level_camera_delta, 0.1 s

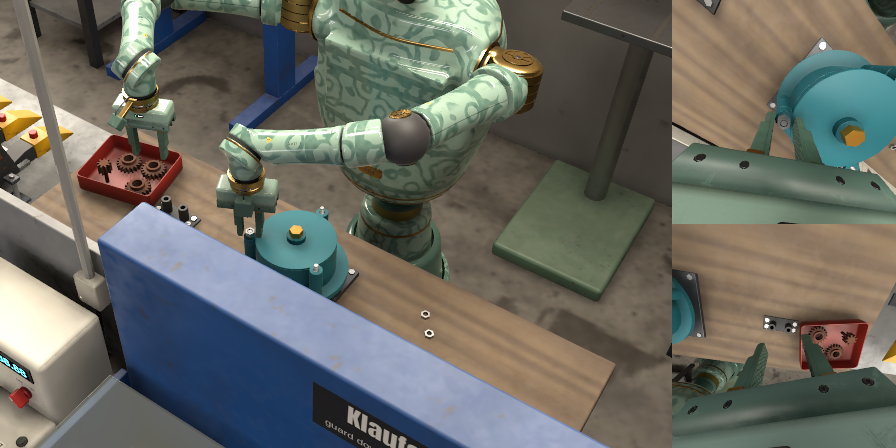R -345 1183 1379, 0 100 0, -98 0 19, 48. L -134 1248 1224, 0 100 0, 99 0 -12, 26. Base. Camera 1404, 2 71 71, 100 -3 0

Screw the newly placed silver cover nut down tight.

R500500500 L500501500501500501474 B500500500
